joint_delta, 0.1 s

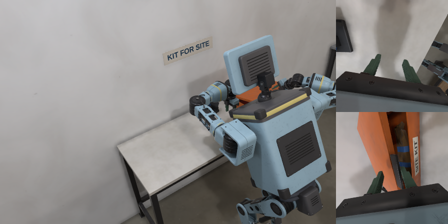R joints 130 109 -100 138 -114 54 -57, 419 -442 161, 71 5 -70, -70 -4 -71, 46. L joints 124 3 -92 88 -84 89 -4, 459 -61 132, 1 1 -100, -100 -3 -1, 59. Torso joints 398. Base. Camera -712 916 1213, 76 -33 -56, -48 -87 -13

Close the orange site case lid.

R498507459503460473511502 L502500501500501501500500 T498 B500500500
